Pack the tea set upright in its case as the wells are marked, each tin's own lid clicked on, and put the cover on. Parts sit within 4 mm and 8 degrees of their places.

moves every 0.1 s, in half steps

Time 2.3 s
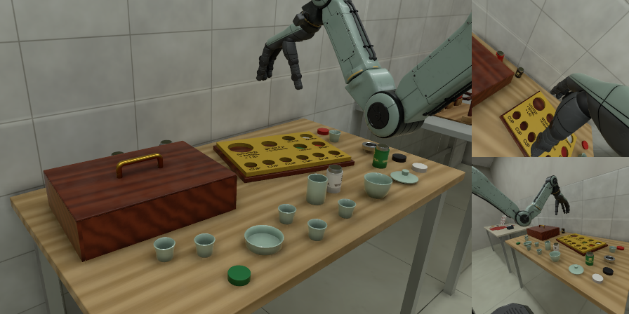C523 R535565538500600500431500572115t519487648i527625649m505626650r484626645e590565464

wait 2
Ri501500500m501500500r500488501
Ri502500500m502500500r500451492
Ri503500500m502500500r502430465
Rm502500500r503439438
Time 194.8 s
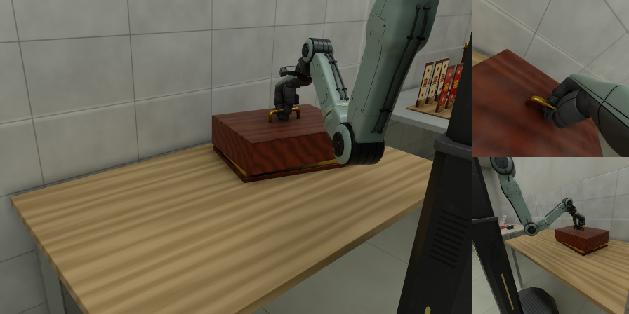C523 R546602574499600502465498594000t519552648i530563649m508562649r486548576e576586473

R500484500r500500497
R500480500t502512495i499493497r500500497
R500476500r500501497
R500474500r500501497
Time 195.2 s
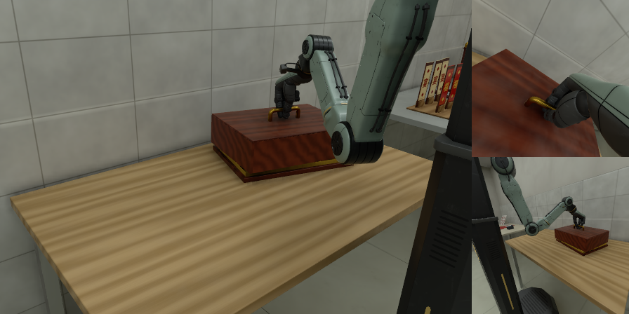C523 R546600575499600502465498594000t519551648i531563650m507561649r486548573e576586474

R501478498r500501497
R500486500r500501497
hold
Rr500501498
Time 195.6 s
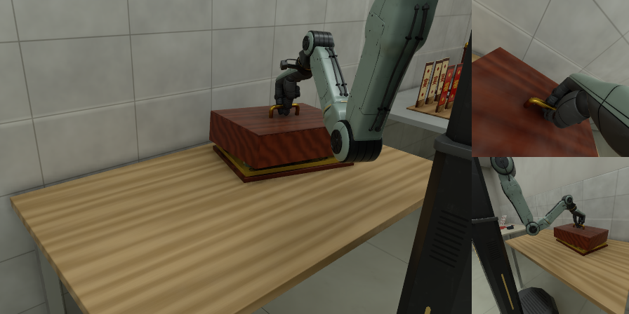C523 R546598575499600502465498594000t519551648i531563649m507562649r486550569e576586475

Rr500502498
hold
hold
hold
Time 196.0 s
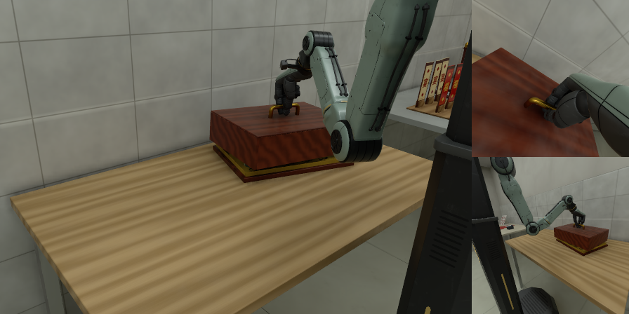C523 R546597575499600502465498594000t519551648i531563649m507562649r486552567e576586475

hold
hold
R501496496502512497500
R499500494505522497500
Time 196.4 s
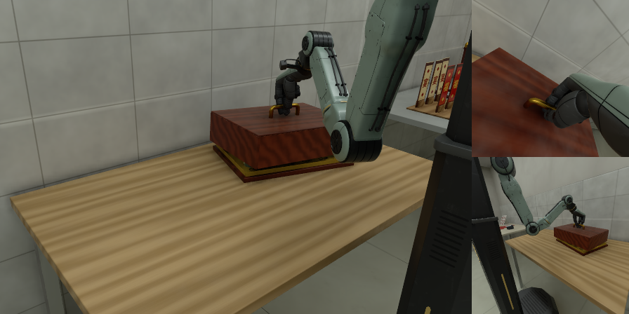C523 R546598575500600502468498595000t519551648i531563649m507562649r486552567e575586474

R498504493505522497500
R498504496504516495500m500494497
R498504499502510497500
R501506498t503513496
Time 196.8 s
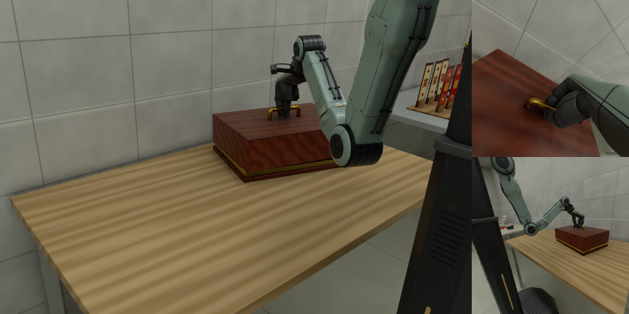C523 R545600574503600505480496598000t519551648i531563649m508562649r486552567e575586471

R501510498
R501510498
R500510497
R500516497i498492497
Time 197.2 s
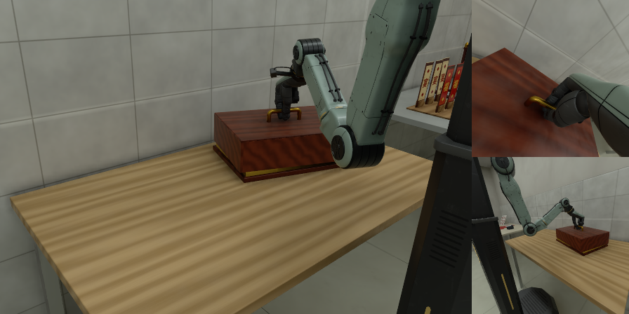C523 R546602574503600505481495598000t520552648i531563649m508561649r486552567e575587470

R500514500t501512495
R500512500
R500514500
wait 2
R501508498
